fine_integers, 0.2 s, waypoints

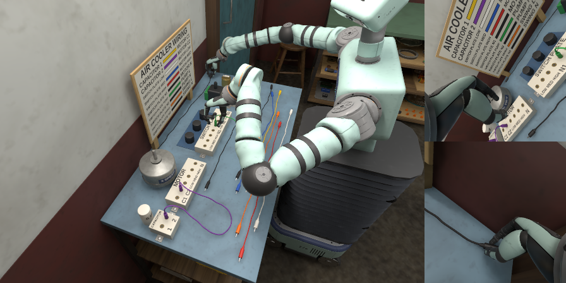R 724 -308 780, 1 19 -98, 100 -4 0, 2, tips 13 29 104, 14 49 106, 5 38 54. L 490 258 986, 0 26 -97, -100 0 0, 12, tips 12 -22 104, 13 -57 105, 5 -36 62. Base. Camera 259 848 1581, 25 -63 -74, -93 -36 -2
72399,-30830,78031,-21628,-20863,-2045,198,1342,2857,10433,1384,4854,10580,532,3777,5393,48987,25804,98598,-20808,20788,2701,1208,1236,-2190,10437,1264,-5711,10480,537,-3606,6200,0,0,0

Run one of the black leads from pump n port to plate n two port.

72411,-30815,78011,-21631,-20859,-2045,31,1411,3589,10229,1473,4208,10379,551,3781,5419,49006,25814,98573,-20808,20788,2704,1198,1251,-2143,10430,1258,-5672,10477,528,-3616,6222,5,-14,0
